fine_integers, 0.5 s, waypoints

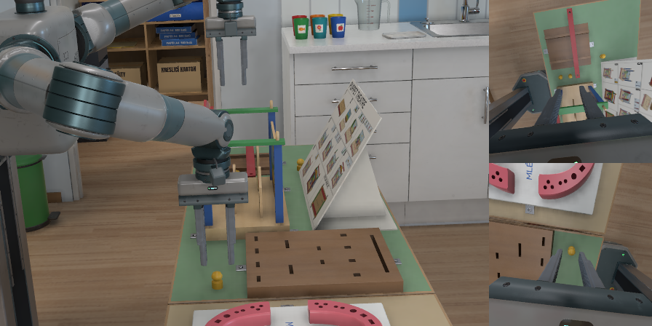R 446 -346 42, 0 0 -100, -100 0 0, 41. L 488 277 258, 0 0 -100, 100 0 0, 45. Base. Camera 501 -1658 660, 0 95 -31, 100 -2 -4
44634,-34627,4170,-22149,22220,-2,4109,48809,27702,25760,22230,22161,-32,4501,0,0,0

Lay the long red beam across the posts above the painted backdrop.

44632,-34598,4182,-22153,22224,-4,4109,52590,40645,14283,22233,22202,54,4501,-8,-8,3
